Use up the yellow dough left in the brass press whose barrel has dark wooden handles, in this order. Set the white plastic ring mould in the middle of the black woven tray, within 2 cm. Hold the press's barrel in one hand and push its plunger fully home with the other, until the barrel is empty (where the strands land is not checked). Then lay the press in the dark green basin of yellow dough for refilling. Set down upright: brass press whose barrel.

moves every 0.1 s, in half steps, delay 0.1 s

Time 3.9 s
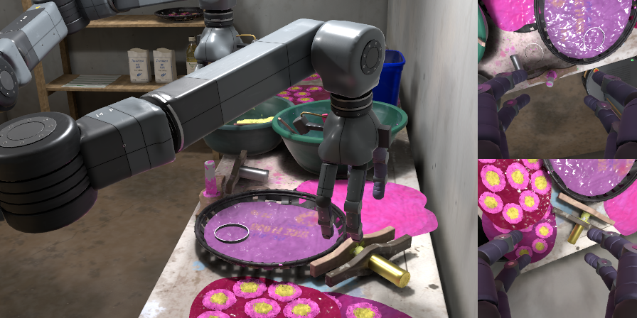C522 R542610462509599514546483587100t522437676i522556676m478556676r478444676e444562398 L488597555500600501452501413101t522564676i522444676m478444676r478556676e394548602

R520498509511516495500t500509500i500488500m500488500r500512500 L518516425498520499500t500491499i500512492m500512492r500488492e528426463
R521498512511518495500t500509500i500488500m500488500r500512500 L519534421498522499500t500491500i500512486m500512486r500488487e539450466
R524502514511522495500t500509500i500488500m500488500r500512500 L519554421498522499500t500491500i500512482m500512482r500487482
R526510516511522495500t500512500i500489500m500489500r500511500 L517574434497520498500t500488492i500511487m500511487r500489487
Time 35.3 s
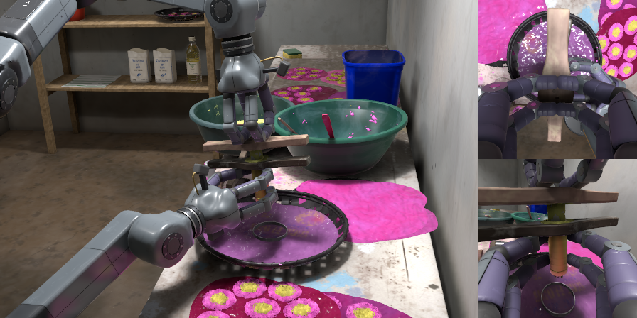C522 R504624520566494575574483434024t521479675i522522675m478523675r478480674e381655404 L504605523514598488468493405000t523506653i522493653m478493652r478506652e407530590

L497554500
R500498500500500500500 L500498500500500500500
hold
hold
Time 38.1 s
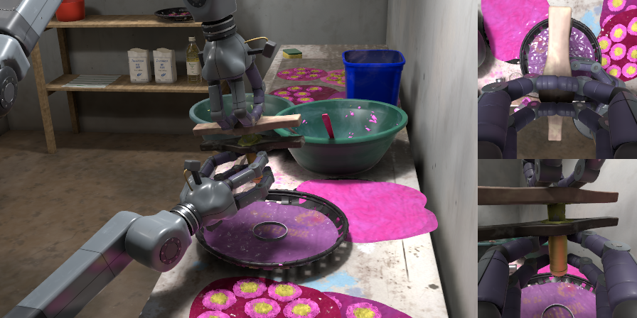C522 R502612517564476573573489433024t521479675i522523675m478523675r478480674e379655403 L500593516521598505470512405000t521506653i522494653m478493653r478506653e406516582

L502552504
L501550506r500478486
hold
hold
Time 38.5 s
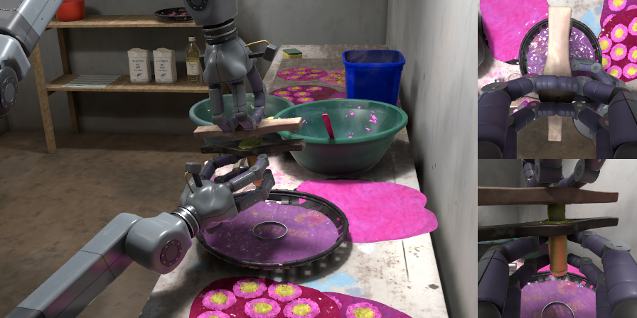C522 R502614517564477573573489433024t521479675i522523675m478523675r478480674e379655403 L500595516521598505470512405000t521506653i522493653m478493652r478506652e406517582

L501548506
L501552506
L501552506t501486491m500523486
hold
hold
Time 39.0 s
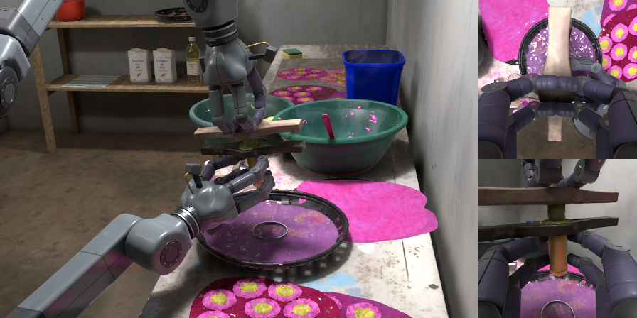C522 R503614517564477573573489433024t520479675i522523675m478523675r478480674e379655403 L500595516521598505470512405000t522506653i522493653m478492652r478506652e406517582

hold
L501550506
L503552507
hold
hold
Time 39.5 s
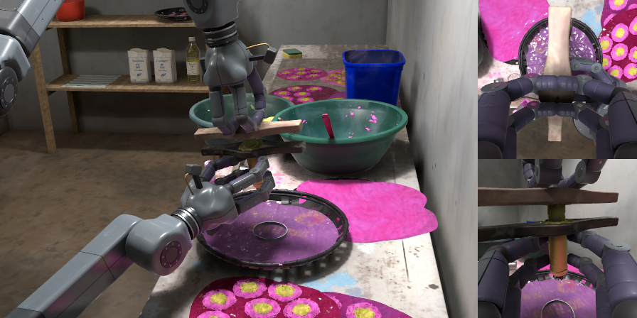C522 R503615517564477573573489433024t520479675i522523675m478523675r478480674e379655403 L500596516521598505470512405000t522506652i522493652m478492652r478506652e406517582

hold
L501552506
L501554506
hold
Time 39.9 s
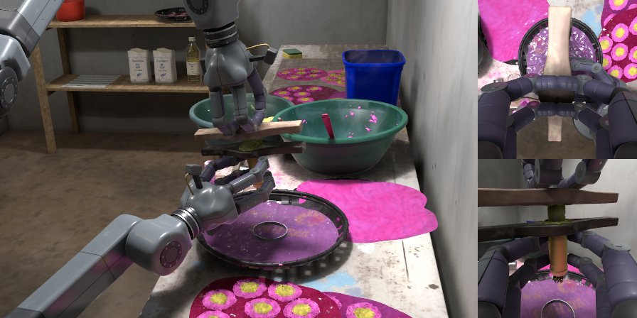C522 R503615517564477573573489433024t520479675i522523675m478523675r478480674e379655403 L500596516521598505470512405000t522506652i522493652m478492652r478506652e407517582

hold
hold
L503552507
L503556507
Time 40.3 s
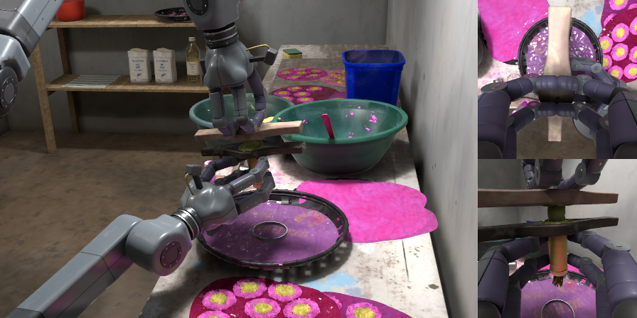C522 R503615517564477573573489433024t520479675i522523675m478523675r478480674e379655403 L500596516521598505470511405000t522506652i522493652m478492652r478506652e407517582

hold
hold
Li500523486
hold
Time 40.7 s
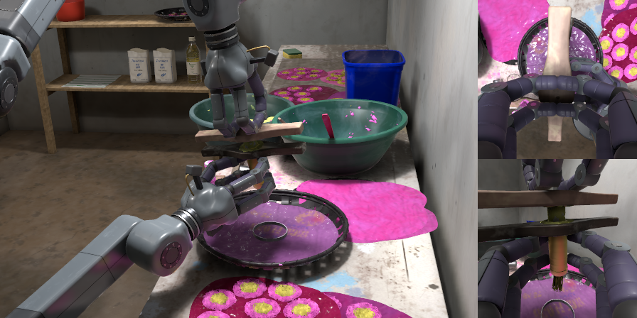C522 R503615517564477573573489433024t520479675i522523675m478523675r478480674e379655403 L500597516521598505470511405000t522506652i522493652m478492652r478506652e407517582

hold
L503554507
L503556507
hold
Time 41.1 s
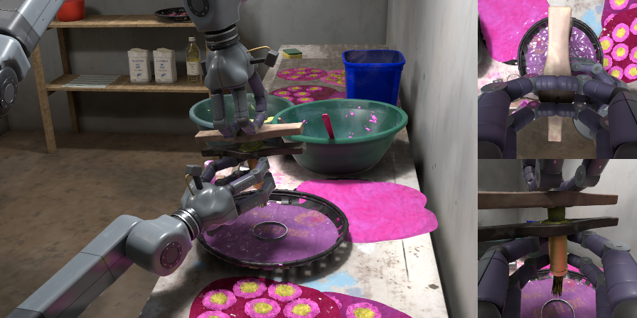C522 R503615517564478573573489433024t520479675i522523675m478523675r478480674e379655403 L501597516521598505470511405000t522506652i522493652m478492652r478506651e407517582

hold
hold
L501554506
L503556507
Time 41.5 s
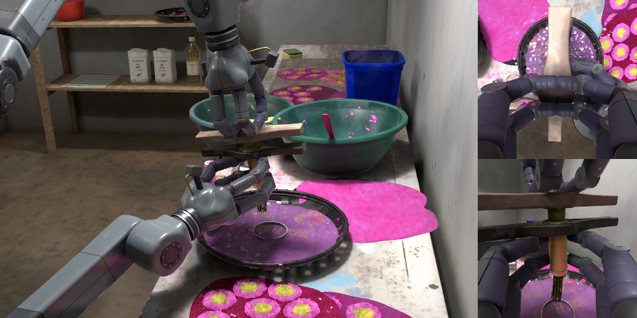C522 R503615517564478573573489433024t520479675i522523675m478523675r478480674e379655403 L501598516521598505470511405000t522506652i522493652m478492652r478506651e407517582

L503556507
hold
hold
hold
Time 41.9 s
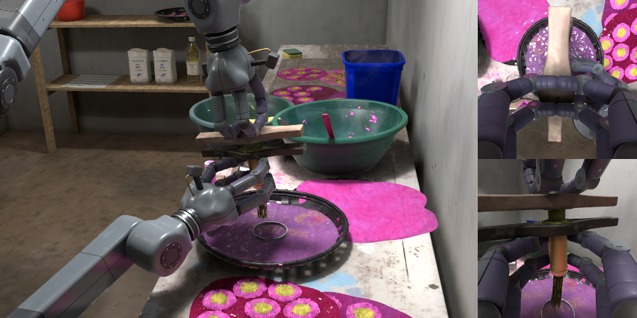C522 R503615517564478573573489433024t520479675i522523675m478523675r478480674e379655403 L501598516521598505470511405000t522506652i522493652m478492652r478506651e407517581

L501556506
L503558507
hold
hold
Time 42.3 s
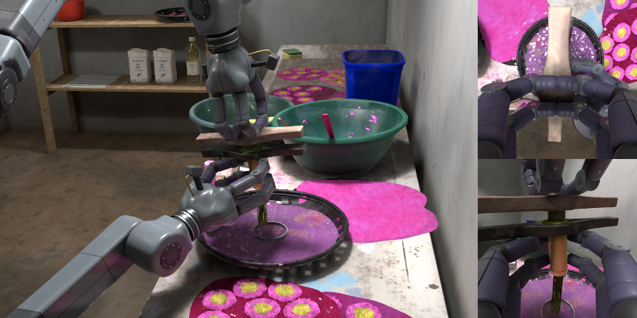C522 R503616517564478573573489433024t520479675i522523675m478523675r478480674e379655403 L501599516521598505470511405000t522506652i522493652m478492652r478506651e407517581

hold
L500556507
L503558507
L503556507
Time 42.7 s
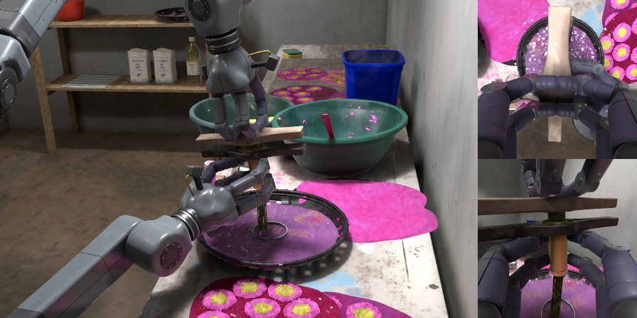C522 R503616517564478573573489433024t520479675i522523675m478523675r478480674e379655403 L501599516521598505470511405000t522506652i522493652m478492652r478506651e408517582

hold
hold
L500556507
L503558507
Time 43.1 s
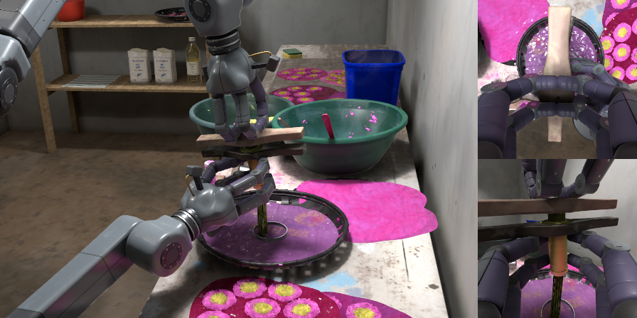C522 R503616517564478573573489433024t520479675i522523675m478523675r478480674e379655403 L501599516521598505470511405000t522506652i522493652m478492652r478506651e408517581

L503556507t500486492
hold
hold
hold
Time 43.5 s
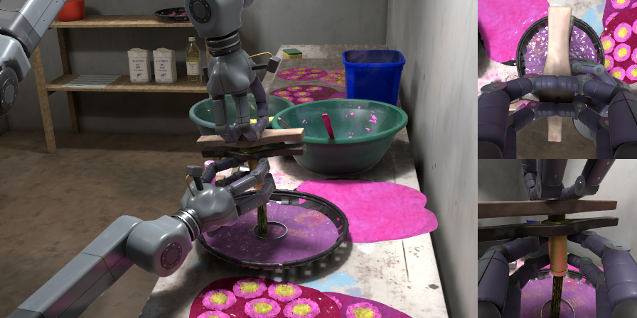C522 R503616517564478573573489433024t520479675i522523675m478523675r478480674e379655403 L501600516521598505470511405000t522506652i522493652m478492652r478506651e408517581

L503556507
L503558507
hold
hold
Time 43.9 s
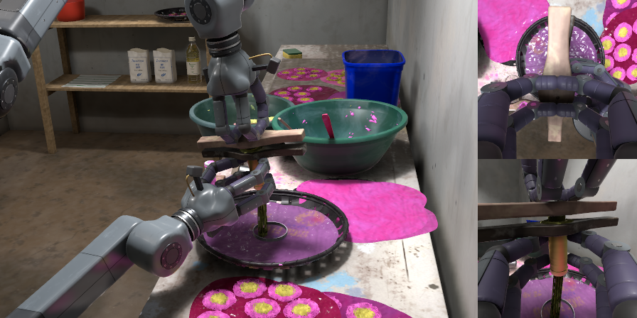C522 R503616517564478573573489433024t520479675i522523675m478523675r478480674e379655403 L501600516521598505470511405000t522506652i522493652m478492652r478506651e408518581

hold
hold
L501556508
hold
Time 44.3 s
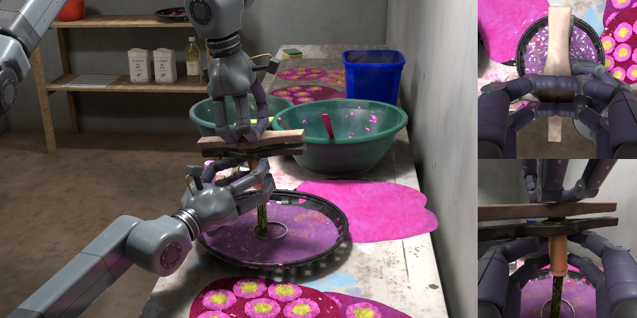C522 R503615517564478573573489433024t520479675i522523675m478523675r478480674e379655403 L501601516521598505470511405000t522506652i522493652m478492652r478506651e408518581

L503556507
hold
hold
hold
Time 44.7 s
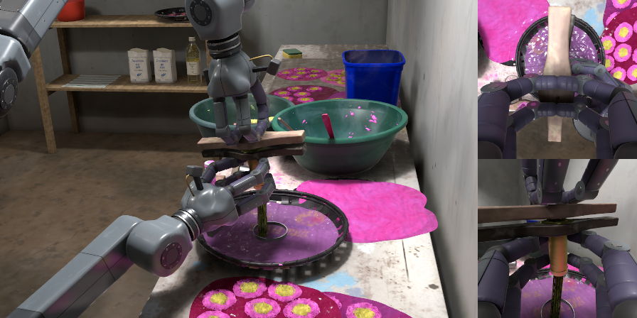C522 R503616517564478573573489433024t520479675i522523675m478523675r478480674e379655403 L501601516521598505470511405000t522506652i522493652m478492652r478506651e408518581

L500556507
L501558508
hold
hold
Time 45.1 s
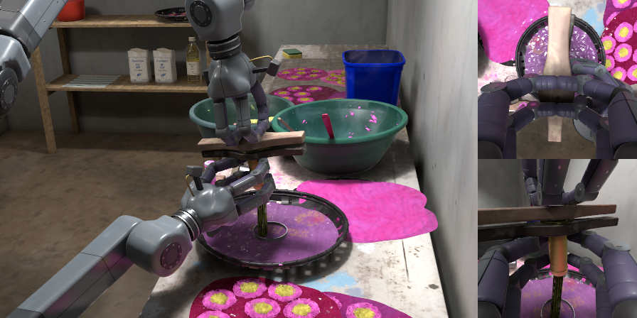C522 R503616517564478573573489433024t520479675i522523675m478523675r478480674e379655403 L501602517521598505470511405000t522506652i522493652m478492652r478506651e408518581

hold
L503556507
hold
L501556508
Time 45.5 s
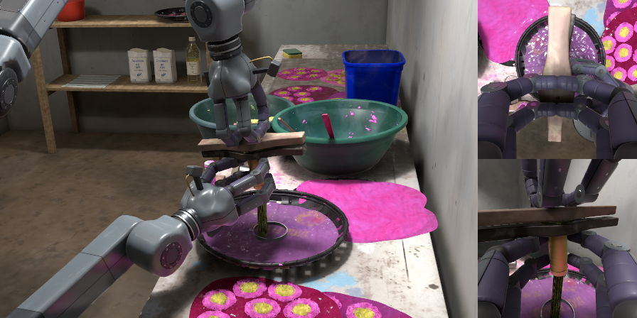C522 R503616517564478573573489433024t520479675i522523675m478523675r478480674e379655403 L502602517521598505470511405000t522506652i522493652m478492652r478506651e409518581

hold
hold
L503556507
L503558507
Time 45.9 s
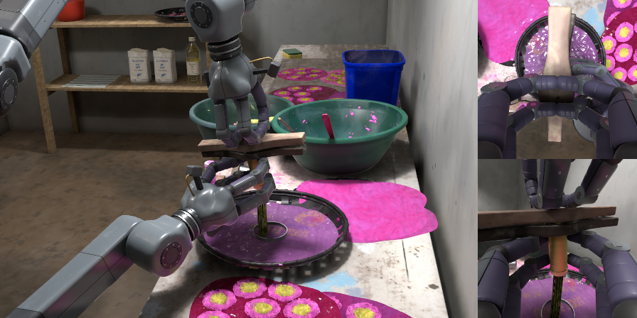C522 R503616517564478573573489433024t520479675i522523675m478523675r478480674e379655403 L502602517521598505470511405000t522506652i522493652m478492652r478506651e409518581

hold
hold
R500498500500500500500 L500500500500500500500
hold
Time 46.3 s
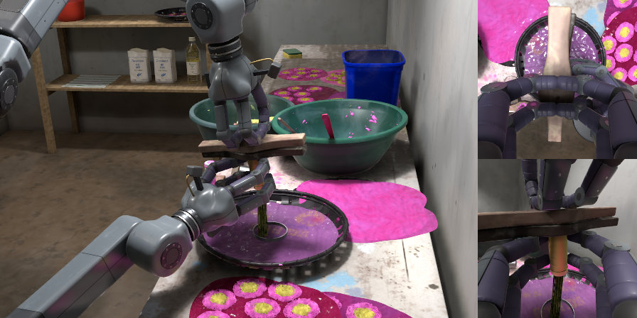C522 R503615517564477573573489433024t520479675i522522675m478523675r478480674e379655403 L502602517521598505470511405000t522506652i522493652m478492652r478506652e409518581

Li500523485m500523485
L500506500i500523484r500478485
hold
R497496500
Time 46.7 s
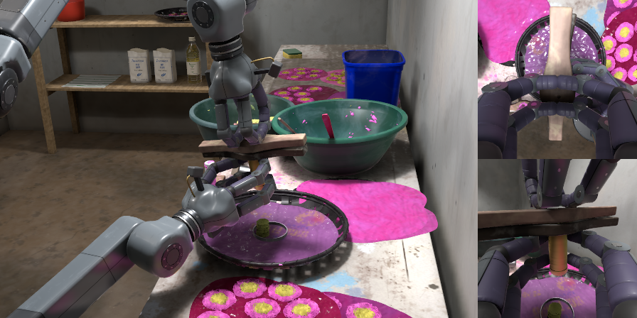C522 R503616517564478573573489433024t521479675i522523675m478523675r478480674e379655403 L502602517521598505470511405000t522506654i522493654m478493653r478506653e409518581

L498504499
hold
hold
hold
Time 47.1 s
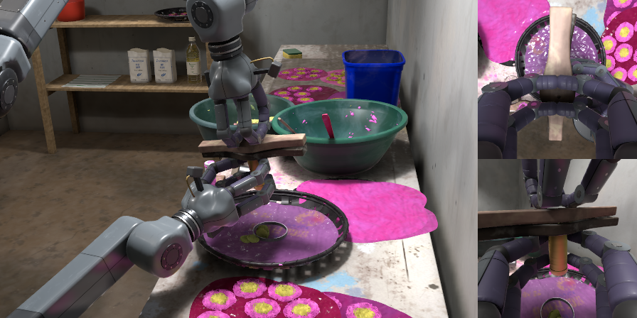C522 R503616517564478573573489433024t521479675i522523675m478523675r478480674e379655403 L502602517521598505470511405000t522506654i522493654m478493653r478506653e409518581

hold
R499486504501500498500 L496506502500500500500
R498476506 L492508504502498501500
R497468505502500497500 L492510504
R496462502 L494514501499500502500
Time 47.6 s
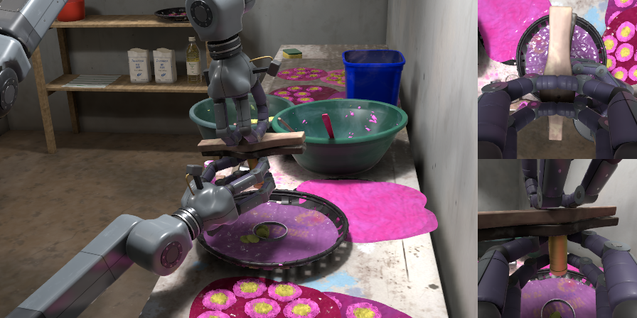C522 R503615517564478574573489433024t521479675i522523675m478523675r478480674e379655403 L501601517521598506471512405000t522506653i522493653m478493653r478506653e408518581

R497460500505500496500
R496458502 L497524500
R494456501505498496500 L498528503
R494452501 L498530503
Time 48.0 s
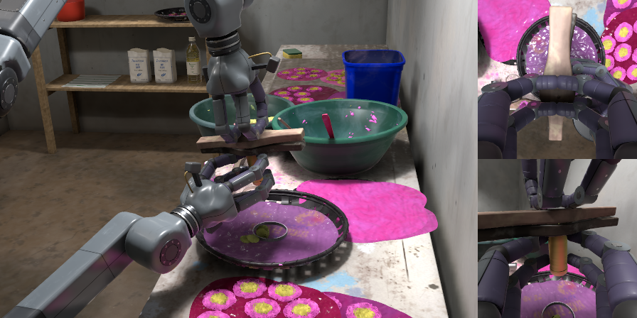C522 R502613517564477573573489433024t521479675i522523675m478523675r478480674e379655403 L501600517521598505470511405000t522506653i522493653m478493653r478506653e408518582

R494452501505500493500
hold
R495454504 L499536504
hold
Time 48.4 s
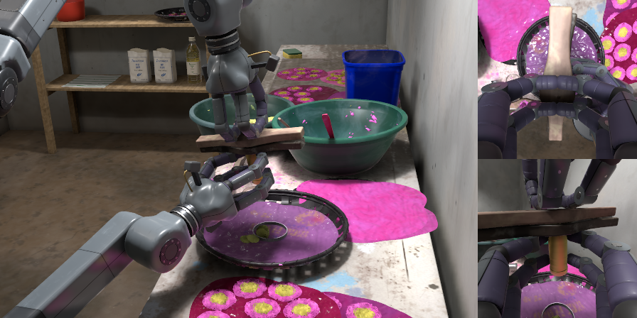C522 R502613517564477573573489433024t521479675i522523675m478523675r478480674e379655403 L501599517521598505470511405000t522506653i522493653m478493653r478506653e407517582

R494454501
hold
L498538503
L500546503
L502554504
hold
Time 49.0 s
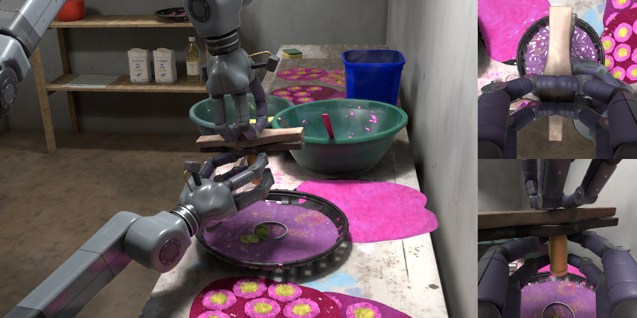C522 R502613517564477574573489433024t521479675i522523675m478523675r478480674e379655403 L501600517521598505471511405000t522506653i522493653m478492653r478506652e408517582

L501546506
hold
hold
L501550506
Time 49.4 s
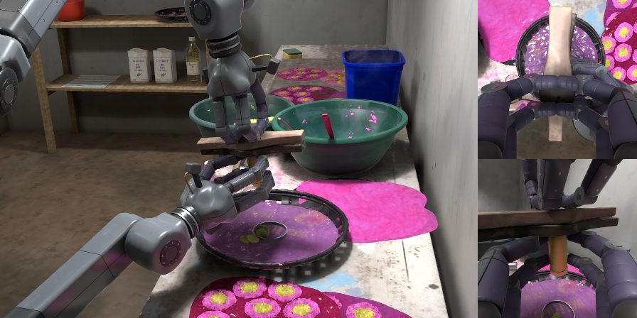C522 R502614517564477574573489433024t520479675i522523675m478523675r478480674e379655403 L501601517521598505470511405000t522506653i522493653m478492652r478506652e408518581

L503556507
L503556507
hold
R500498500500500500500 L498498499500500500500
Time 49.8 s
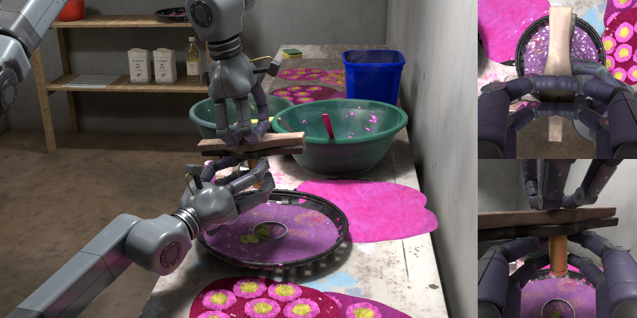C522 R503615517564478574573489433024t520479675i522523675m478523675r478480674e379655403 L502602517521598505470511405000t522506652i522493653m478492652r478506652e408518582

hold
hold
hold
hold
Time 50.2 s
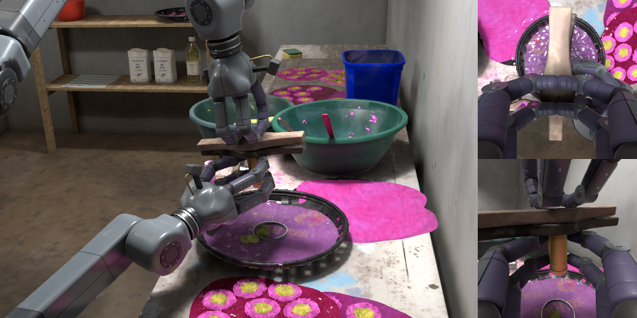C522 R503615517564478574573489433024t521479675i522523675m478523675r478480674e379655403 L501601517521598505470511405000t523506653i522493654m478493653r478506653e408518581

L497496500t500488493i500521487m500520488r500481488
L496490499t500503506i500503503m500504503r500498504
R500500500500500503500 L498488499499500502500t500524516i500476516m500479515r500522515
R502502501499500504500 L500488500499500504500t500534517i500464517m500467515r500533516
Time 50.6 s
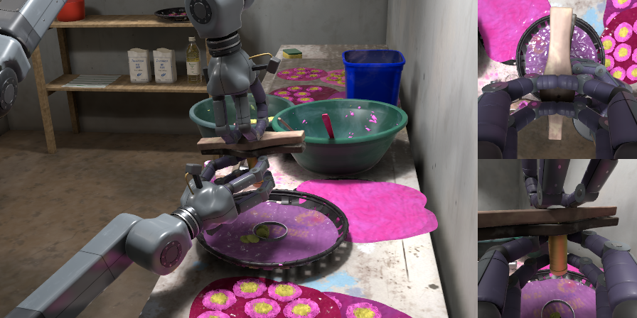C522 R503615517564478574573489433024t521479675i522523675m478523675r478479674e379655403 L501600517521598505470511405000t523508657i522493657m478493657r478507656e408518581

R503500502498500506500 L500492503498502506500t499534513i500466513m500468512r500532512
R503494502498500506500 L501500506499502509500t499529506i500472507m500469508r500531508
R503496502497500508500 L501506508499502509500t500513501i500486502m500483504r500526506
R506506502496500512500 L504504508499502509500t500502501i500497501m500495502r500512503
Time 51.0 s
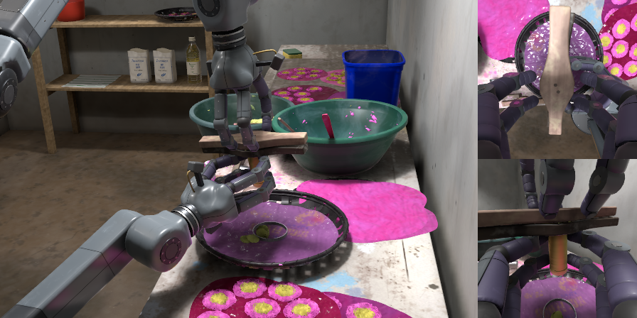C522 R503614517565481574574492433024t521479675i522523675m478523675r478479674e379655404 L501599517515599504469508405071t522546672i522456673m478456672r478543672e409518581

R506506502496500512500 L504498508498500510500t500496501i500502500m500503500r500498500
R505504503496500509500 L505500506498500510500t500496500r500493499
R504502505497500508500 L505500506499502509500r500494499
R505502503499500509500 L504502508499502509500
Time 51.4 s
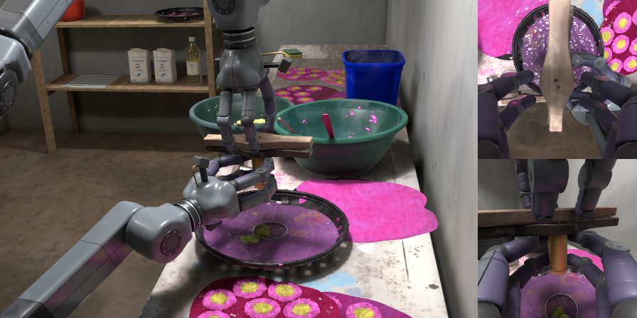C522 R505616518566488574574496433024t521479675i522523675m478523675r478479674e379655406 L502600519507600502468504405069t522544673i522455673m478455673r478546673e412519580

R503502502499500509500 L503500507497502508500
R502502501498500506500 L502500504498502506500r500499500
R502502501497500505500 L502500504499500504500
L500500503499500504500
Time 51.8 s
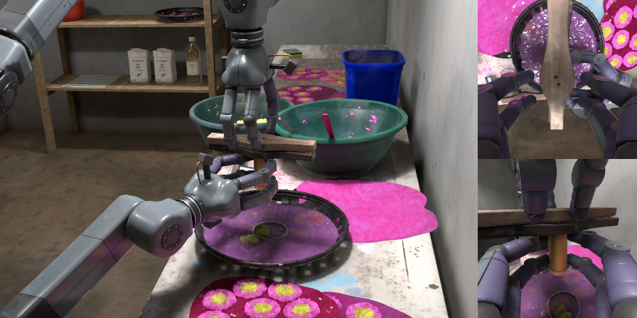C522 R505617519566493574575499433024t521479675i522523675m478523675r478479674e380655408 L503600521502600500466501406069t522544672i522455673m478456673r478544672e414519580

R502498501500500503500
hold
hold
hold
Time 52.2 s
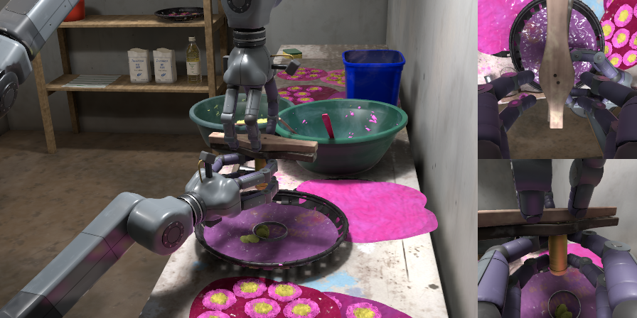C522 R506617519567494574575500433024t521479675i522523675m478523675r478479674e380655409 L503600521500600500466500406069t522544672i522455673m478456673r478544672e415520579

L500514500
L500528500
L497532500
L498528499
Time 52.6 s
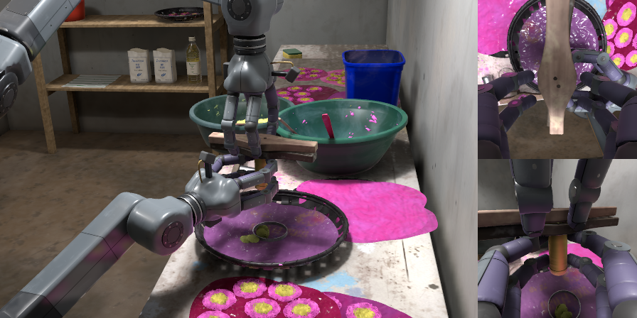C522 R506617519567494574575500433024t521479675i522523675m478523675r478479674e380655409 L503603521500600500466500406069t522544672i522455673m478456673r478544672e416520579

R498498499 L500526500
L500522500
L500514500
hold
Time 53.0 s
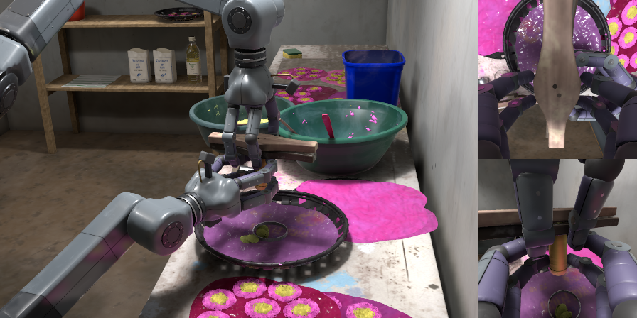C522 R506617519567494574575500433024t521479675i522523675m478523675r478479674e380655409 L503610521500600500466500406069t522544672i522455673m478456673r478544672e417522580

hold
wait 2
Lt500497495i500505493m500505493r500495493
Lt500495492i500506492m500506492r500495492
Lt500495492i500505492m500505492r500495492
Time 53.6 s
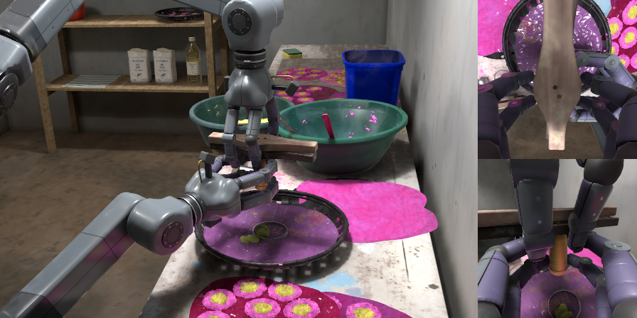C522 R506617519567494574575500433024t521479675i522523675m478523675r478479674e380655409 L503610521500600500466500406067t522543671i522457672m478457672r478542671e417522580

Lt500496493i500504492m500504492r500496492
Li500504492m500504492r500496492
Lt500498497i500504493m500504493r500496493
Lt500499500i500499502m500504495r500496496
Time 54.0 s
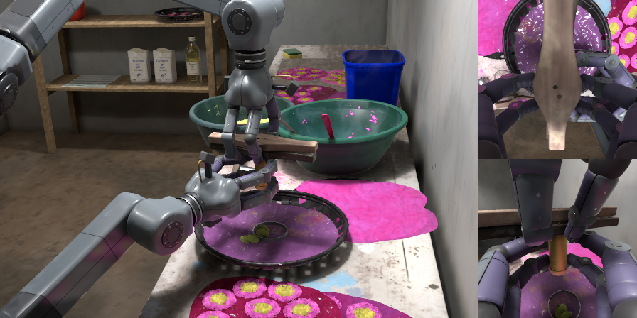C522 R506617519567494574575500433024t521479675i522523675m478523675r478479674e380655409 L503610521500600500466500406054t522537662i522463661m478465660r478535660e417522580

Lt500503505m500504498r500496498
L498498499m500504499r500496499
Lm500505500r500495500
Lm500505500r500495500
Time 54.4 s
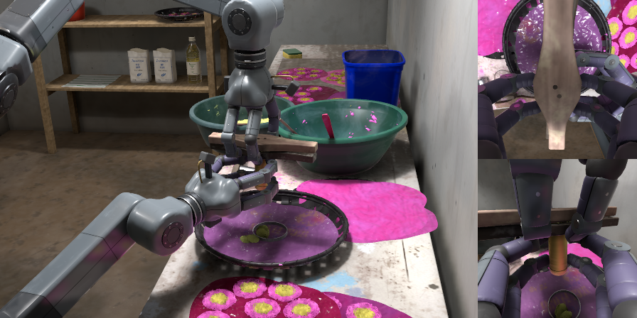C522 R506617519567494574575500433024t521479675i522523675m478523675r478479674e380655409 L503610521500600500466500406057t522538664i522462662m478469656r478531656e417522580

Lm500501500r500495500
Lm500499500r500495500
Lr500495500
Lr500495500
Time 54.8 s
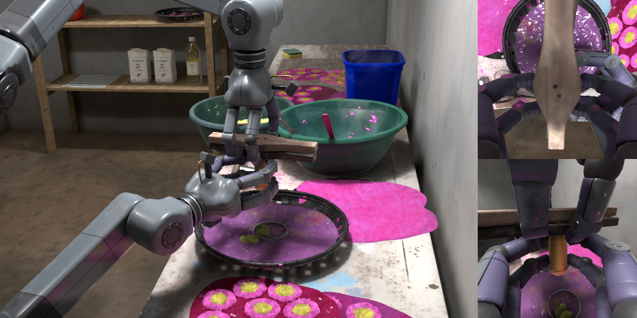C522 R506617519567494574575500433024t521479675i522523675m478523675r478479674e380655408 L503610521500600500466500406058t522540666i522462663m478471656r478525656e417522580

Lt500493496i500506499m500506498r500495498
Lt500483489i500520493m500517492r500486492
Rt500529486i501460479m501459479r501539480 Lt500476485i500531487m500526486r500477486
Ri501460479m501459479r501539480 Lt500478487i500533484m500528484r500474483
